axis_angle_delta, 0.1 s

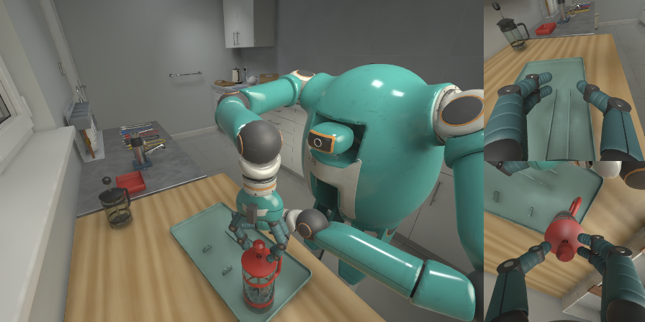R 459 112 175, 1 1 -100, -60 80 0, 40, tips 0 -29 146, 12 28 147, -12 28 147. L 384 -84 87, 28 -88 -38, -95 -22 -20, 38, tips 0 28 145, 12 -27 147, -12 -27 146. Base. Camera 645 387 546, -44 -78 -45, -86 50 -4

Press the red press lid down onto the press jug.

right position: 0.1 0.0 -1.2; rotation: -0.55 0.84 -0.03 0.8; gripper: 4.1; thumb: 0.0 -0.1 0.0; index: 0.0 0.1 0.0; middle: 0.0 0.1 0.0
left rotation: -0.06 -0.08 0.99 0.1; gripper: 3.8; thumb: 0.0 0.0 0.0; index: 0.0 0.0 0.0; middle: 0.0 0.0 0.1
